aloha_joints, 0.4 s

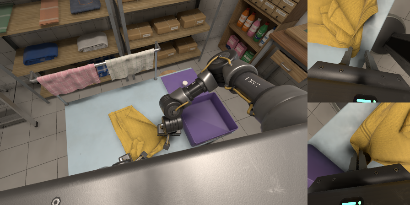R joints 65 15 -122 109 -60 -38 13, 324 -131 37, 6 0 -100, 20 98 2, 3. L joints 7 25 -78 116 -5 -89 8, 216 77 23, 21 -4 -98, -95 -23 -19, 37. Torso joints 928. Base. Head -12 60. Camera 116 -14 787, 49 -10 -87, -21 -98 0
[0.114, 0.428, -1.359, 2.033, -0.091, -1.560, 0.135, 0.34, 1.140, 0.256, -2.135, 1.898, -1.039, -0.663, 0.232, 0.03, 0.928, 0.000, 0.000, 0.000, -0.209, 1.047]

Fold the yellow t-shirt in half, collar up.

[0.118, 0.420, -1.415, 2.036, -0.092, -1.573, 0.186, 0.36, 1.121, 0.271, -2.144, 1.890, -1.021, -0.661, 0.206, 0.01, 0.928, 0.000, 0.000, 0.000, -0.212, 1.046]
